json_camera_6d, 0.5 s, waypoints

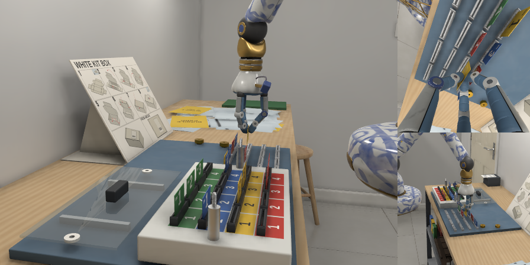R 129 -13 1016, -2 98 21, -98 -6 20, 1, tips 0 -8 147, 7 5 147, -7 5 147. Base. Camera 298, 2 -98 -21
{"arm": {"position": [0.129, -0.013, 1.016], "rotation": [-0.209, 0.198, -0.958, -0.978, -0.064, 0.200], "gripper": 0.001, "thumb": [0.000, -0.008, 0.147], "index": [0.007, 0.005, 0.147], "middle": [-0.007, 0.005, 0.147]}, "base": [0.000, 0.000, 0.000]}

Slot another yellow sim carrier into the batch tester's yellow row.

{"arm": {"position": [0.122, -0.055, 0.934], "rotation": [0.487, 0.192, -0.852, -0.873, 0.089, -0.479], "gripper": 0.000, "thumb": [0.000, 0.004, 0.141], "index": [-0.004, -0.003, 0.139], "middle": [0.006, -0.005, 0.138]}, "base": [0.000, 0.000, 0.000]}
